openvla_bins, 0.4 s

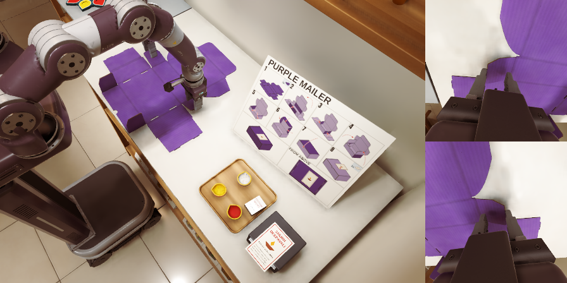R -69 -147 1090, -4 45 89, 58 74 -35, 42. L -256 -375 1219, 5 54 84, 58 67 -46, 42. Base. Camera 917, -1 -49 -87

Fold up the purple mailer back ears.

122 113 118 135 124 131 109 134 127 110 119 133 126 109 128 128 128
